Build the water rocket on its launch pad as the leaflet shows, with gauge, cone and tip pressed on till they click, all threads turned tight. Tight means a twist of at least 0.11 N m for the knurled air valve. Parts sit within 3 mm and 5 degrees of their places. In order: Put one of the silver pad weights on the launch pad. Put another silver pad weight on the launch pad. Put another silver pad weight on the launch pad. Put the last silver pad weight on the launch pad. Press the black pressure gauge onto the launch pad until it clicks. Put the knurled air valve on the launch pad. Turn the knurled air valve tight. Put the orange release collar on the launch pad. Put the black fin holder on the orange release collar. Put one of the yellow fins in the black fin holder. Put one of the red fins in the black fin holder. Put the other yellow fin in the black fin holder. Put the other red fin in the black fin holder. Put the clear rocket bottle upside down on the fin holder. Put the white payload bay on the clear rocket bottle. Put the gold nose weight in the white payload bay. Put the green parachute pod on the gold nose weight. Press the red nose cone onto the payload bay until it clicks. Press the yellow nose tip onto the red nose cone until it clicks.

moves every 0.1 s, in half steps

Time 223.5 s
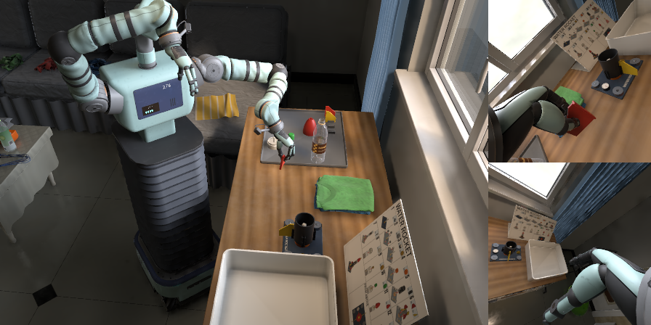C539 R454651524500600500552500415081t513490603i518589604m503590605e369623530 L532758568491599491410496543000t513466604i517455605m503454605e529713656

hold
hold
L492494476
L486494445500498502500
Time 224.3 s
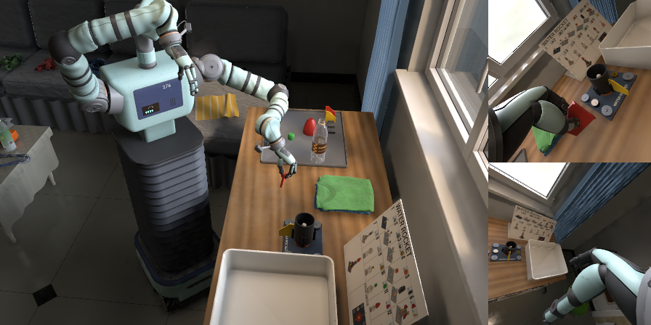C539 R454651524500600500552500415081t513490603i518589604m503590605e369623530 L531760544489599492408493540000t513466604i517455605m503454605e529723631

L536540405498496500500
L550548418498496500500
L558550438
L557548458
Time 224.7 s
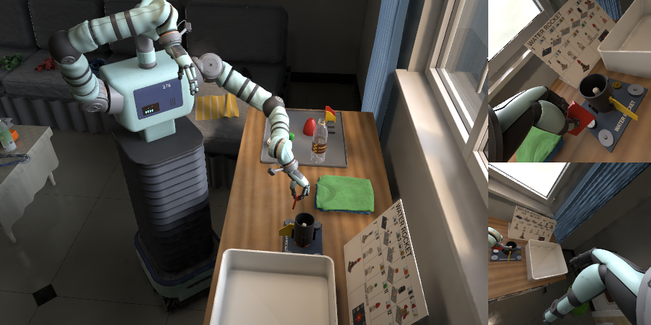C539 R454651524500600500552500415081t513490603i518589604m503590605e369623530 L543772524488599492408492537000t513466604i517455605m503454605e524728613

L543538477
L524528492
L510512499
hold
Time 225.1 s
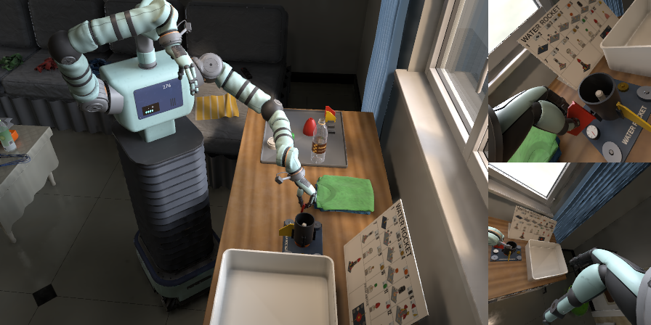C539 R454651524500600500552500415081t513490603i518589604m503590605e369623530 L548777522489599491408493538000t513466604i517455605m503454605e522729609

L498498502
hold
hold
hold
L498496500502494496500
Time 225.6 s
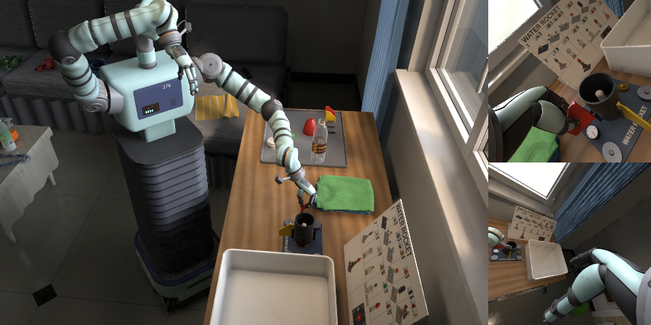C539 R454651524500600500552500415081t513490603i518589604m503590605e369623530 L548777522489599491408493538000t513466604i517455605m503454605e522729610

L500496498504490494500
L500496496503484490500
L500494494505478486500
L498494494505476486500
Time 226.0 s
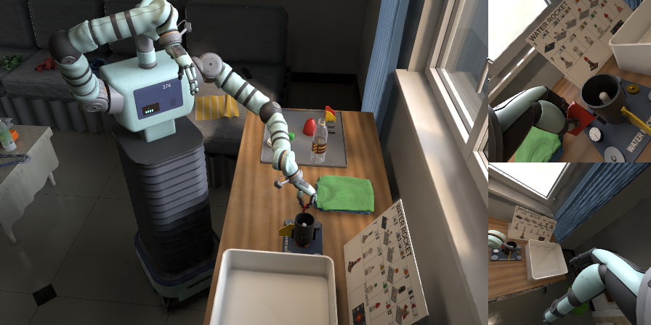C539 R454651524500600500552500415081t513490603i518589604m503590605e369623530 L549777521497600493403499526000t513466604i517455605m503454605e519729605

L498496496503480486500
L498502498503486490500
L498506498502492494500
L498502500
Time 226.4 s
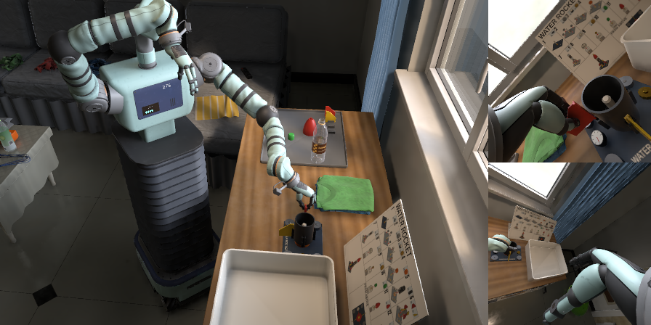C539 R453651524500600500552500415081t513490603i518589604m503590605e369623530 L549778520505600495401506515000t513466604i517455605m503454605e517731601

hold
hold
hold
L496498500
L494500500
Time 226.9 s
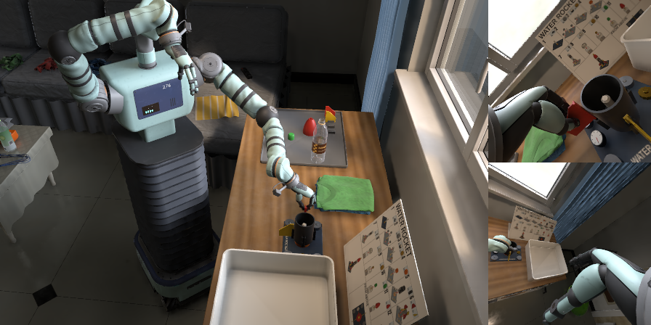C539 R454651524500600500552500415081t513490603i518589604m503590605e369623530 L549779520505600495401506515000t513466604i517455605m503454605e516731601

L494500500500502498500
L498500502
L500500502500500500500
L500500502
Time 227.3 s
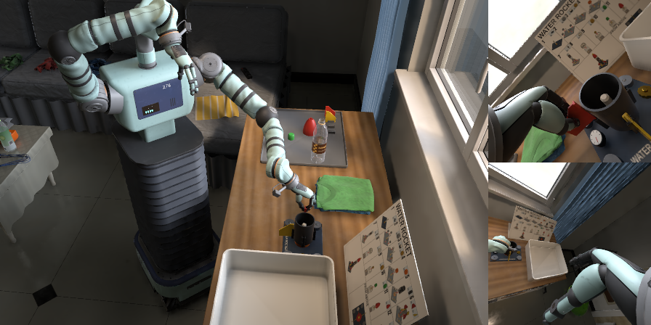C539 R454651524500600500552500415081t513490603i518589604m503590605e369623530 L549780520506600495401507515000t513466604i517455605m503454605e516731601

L498500500
hold
L498500500
L498502502
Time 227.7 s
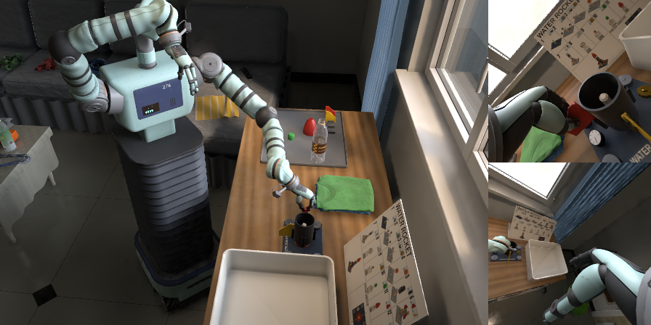C539 R454651524500600500552500415081t513490603i518589604m503590605e369623530 L549781520506600495401506515000t513466604i517455605m503454605e516731601

hold
hold
hold
L496500500
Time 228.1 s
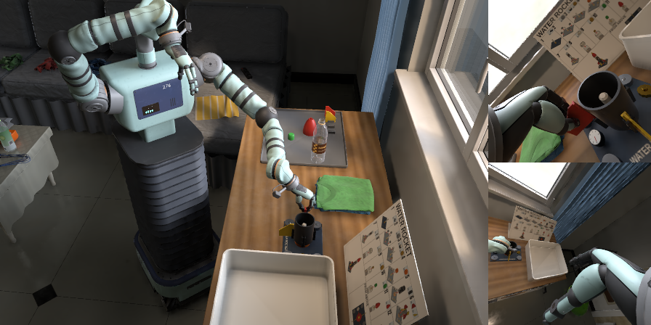C539 R454651524500600500552500415081t513490603i518589604m503590605e369623530 L549781520506600495401506515000t513466604i517455605m503454605e516731601

L496508500
L498516500502500500500
L498520502
L496520502
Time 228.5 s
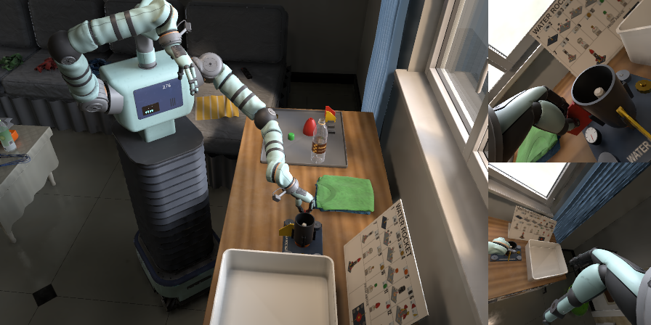C539 R454651524500600500552500415081t513490603i518589604m503590605e369623530 L549786520506600496401506515000t513466604i517455605m503454605e515732600

L496522500
L498518500
L498514502e497498490
L498510502
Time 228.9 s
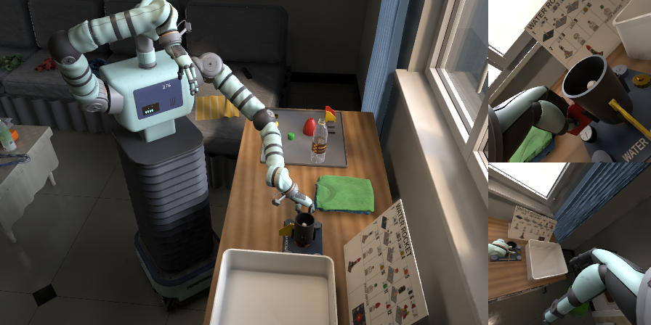C539 R454651524500600500552500415081t513490603i518589604m503590605e369623530 L549790520506600496401506515000t513466604i517455605m503454605e513733599

L498506502
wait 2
L498496500
hold
Lt501494498i500501500m500502499
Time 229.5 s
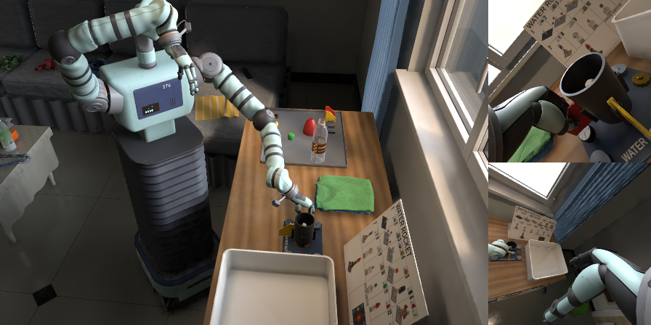C539 R454651524500600500552500415081t513490603i518589604m503590605e369623530 L549791520506600496401506515000t513466604i517455605m503454605e513733599

Lt500498500m500501500
L498494502t500501500i500500499m500499500
Lt500501500i500500499m500499500
L498494502t500502500i500498500m500498500
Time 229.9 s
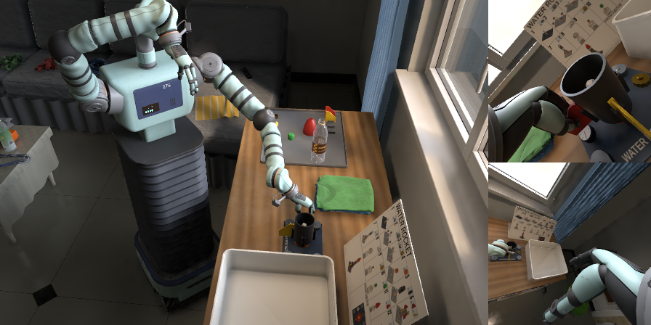C539 R454651524500600500552500415081t513490603i518589604m503590605e369623530 L549791520506600496401506515002t513468604i517453604m503453605e513733599

L498492500t500502500i500497500m500497500
L498488500t500506500i500494500m500493500
L498472502t500508500i500492500m500492500
L502454502t500508500i501493501
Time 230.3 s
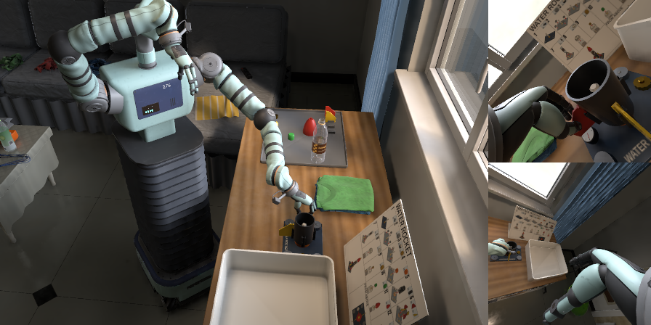C539 R454651524500600500552500415081t513490603i518589604m503590605e369623530 L549787520506600496401506515015t512474604i517446605m503446605e514733599

L524432500502496500500
L550416501502494500500m501498500
L569414513500488500500
L578424531500482500500e526456500
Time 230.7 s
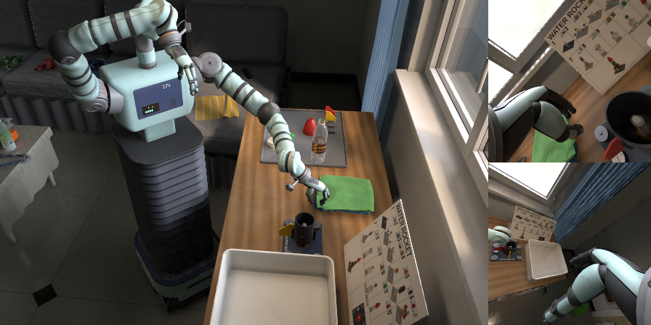C539 R453651524500600500552500415081t513490603i518589604m503590605e369623530 L561770522506600497401506508021t512477604i518444605m504443605e518726599

L580436549500478500500e527460510
L575444565502472500500e523470518
L570450579502468500500e524476526
L566458586502468500500
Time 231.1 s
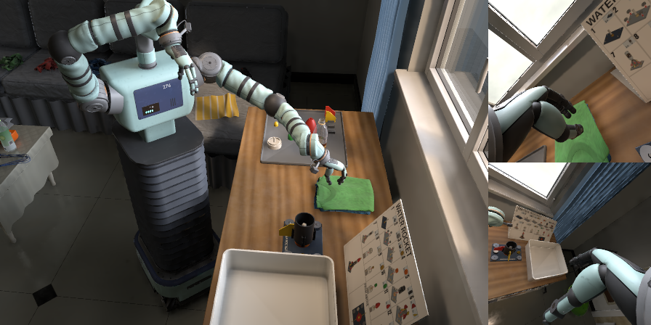C539 R454651524500600500553500415081t513490603i518589604m503590605e369623530 L578759537505600499401505487022t512478604i518444605m504443605e524719604

L560466590500468500500
L555470594500466502500
L553474599502464502500
L549480601502464500500
